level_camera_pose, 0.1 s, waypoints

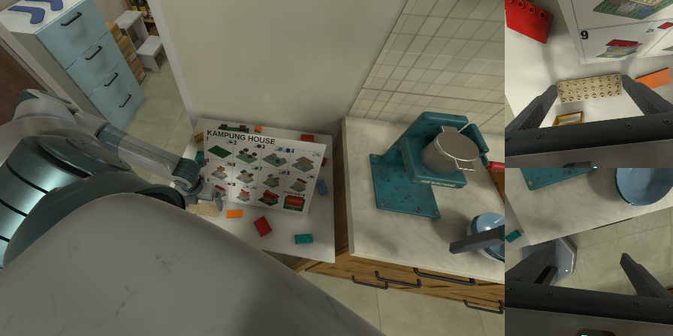R 516 489 52, 0 100 0, 83 0 -56, 128. L -196 779 305, 0 100 0, 99 0 -15, 128. Base. Head 34 58. Camera 800, 0 85 53, 100 0 0
R629622263500600500583500444128 L451695326500600500599500485128 B500500500 E500500

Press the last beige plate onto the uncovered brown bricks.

E503500
